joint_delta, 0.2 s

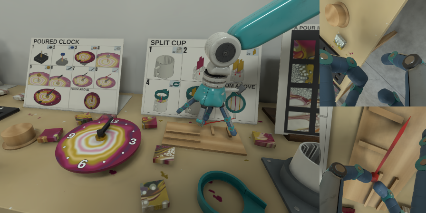R joints 69 77 -96 110 76 -55 -59, 411 -383 897, 10 -2 -100, -36 93 -5, 8, tips 0 -11 112, 87 0 116, 0 11 111, -87 0 116. L joints 36 37 -30 120 36 -98 87, 481 203 1006, 50 -9 -86, -74 -57 -36, 32, tips 0 26 122, 19 0 91, 0 -20 123, -19 0 91. Torso joints 531. Base. Head -34 27. Camera 152 -51 1155, 74 -49 -45, -55 -83 0

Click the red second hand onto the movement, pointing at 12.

R499486499580319508562492t500505497i499500500m500493496r501500500 L500500500500500500500499t500499499i500500500m500500500r500500500 B500500500 E500500
